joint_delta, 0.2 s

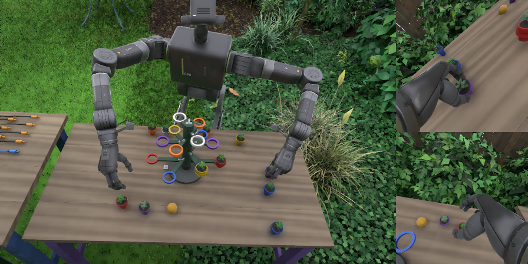R joints 113 23 -111 57 -72 40 -141, 734 -102 194, -1 42 -91, 100 1 0, 58, tips 15 10 124, 24 83 125, 6 84 125, -10 40 66, -21 39 59. L joints 125 97 -128 104 95 -40 1, 440 458 50, -2 -20 -98, -99 10 0, 41, tips 15 -19 124, 24 -74 126, 6 -75 125, -10 -40 64, -21 -39 57. Torso joints 176. Base. Camera 1155 214 998, -66 -11 -74, -24 97 7

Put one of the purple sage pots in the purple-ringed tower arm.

R500500500501500500500501t500500500i500500500m500501500r500501499l500500500 L510510533514493458515485t501489498i499508499m499507499r500500497l501499498
